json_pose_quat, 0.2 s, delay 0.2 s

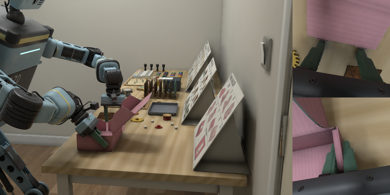R 489 -112 33, 68 2 -73, 3 -100 0, 9. L 438 245 12, 0 0 -100, -100 -3 0, 60. Base. Camera 830 -1365 533, -14 96 -24, 99 15 0
{"right": {"position": [0.489, -0.112, 0.033], "rotation": [0.006, -0.931, -0.014, -0.366], "gripper": 0.009}, "left": {"position": [0.438, 0.245, 0.012], "rotation": [0.000, 0.718, -0.696, -0.002], "gripper": 0.060}, "base": [0.000, 0.000, 0.000]}

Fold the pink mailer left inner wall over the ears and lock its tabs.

{"right": {"gripper": 0.000}, "left": {"position": [0.439, 0.240, 0.018], "rotation": [0.000, 0.721, -0.693, 0.003]}}
